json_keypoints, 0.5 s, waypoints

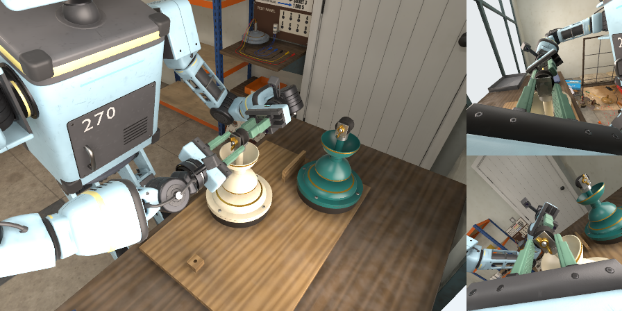R 409 99 1077, 0 100 -1, 88 0 -47, 37. L 408 158 1076, 1 -100 2, -93 -1 -36, 31. Base. Camera 773 -351 1529, -48 60 -65, 78 62 -1
{"right": {"points": [409.4, -20.8, 1077.5, 384.4, 99.3, 1089.9, 434.4, 99.1, 1063.3]}, "left": {"points": [407.2, 278.0, 1073.5, 384.4, 157.7, 1066.5, 431.5, 158.4, 1084.8]}, "base": [0.0, 0.0, 0.000]}

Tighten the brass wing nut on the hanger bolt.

{"right": {"points": [409.2, -30.6, 1077.7, 378.3, 89.5, 1093.2, 440.1, 89.2, 1060.5]}, "left": {"points": [406.8, 287.9, 1073.6, 384.4, 167.5, 1066.6, 431.4, 168.3, 1084.9]}, "base": [0.1, 0.0, 0.000]}
